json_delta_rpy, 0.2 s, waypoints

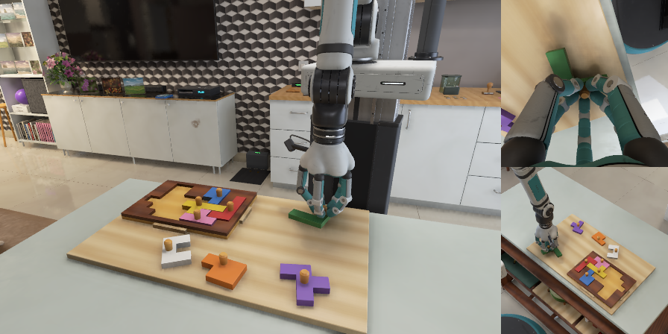R 440 60 41, 0 0 -100, -31 95 0, 18, tips 0 -17 147, 16 -5 147, 10 13 147, -10 14 147, -16 -5 147. Camera 1006 219 376, -79 -47 -38, -50 87 -3

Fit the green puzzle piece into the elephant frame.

{"arm": {"position": {"x": 0.7, "y": 0.0, "z": -1.4}, "rotation": {"roll": 0.0, "pitch": -0.2, "yaw": 0.0}, "grip": 0.00, "thumb": {"thumb_x": 0.0, "thumb_y": 5.0, "thumb_z": 0.0}, "index": {"index_x": -5.0, "index_y": 1.0, "index_z": 0.0}, "middle": {"middle_x": -3.0, "middle_y": -4.0, "middle_z": 0.0}, "ring": {"ring_x": 3.0, "ring_y": -4.0, "ring_z": 0.0}, "little": {"little_x": 5.0, "little_y": 2.0, "little_z": 0.0}}}
